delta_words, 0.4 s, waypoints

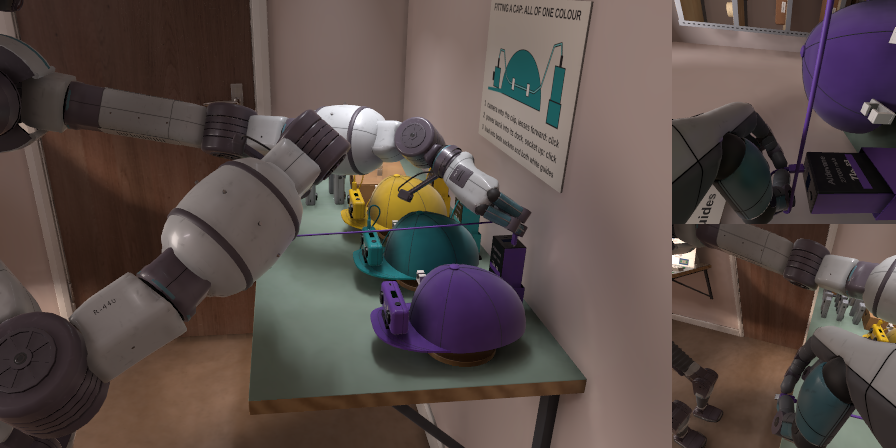R -158 406 899, -43 90 -4, -10 0 99, 0, tips 25 44 133, 28 70 136, 9 56 78. L 331 400 926, 81 57 -11, -2 22 98, 0, tips 25 -47 133, 28 -68 136, 9 -55 93. Base. Camera 573, 0 39 92, 100 0 0

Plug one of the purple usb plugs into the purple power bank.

R right 0t501505498i500494497m500500500 L right 0 tipaway 0t499496500i500504499m500500500 B500500500
